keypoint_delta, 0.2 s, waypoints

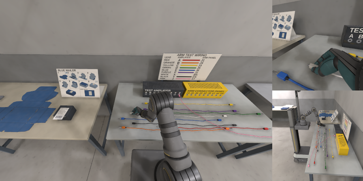R -30 736 466, -71 71 2, 3 0 100, 1, tips 13 30 104, 13 50 105, 6 37 55. Base. Camera 761, 0 70 71, 100 0 0

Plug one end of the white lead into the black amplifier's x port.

R574459507505502548514502537t501509497i502492498m500500498 B500500500
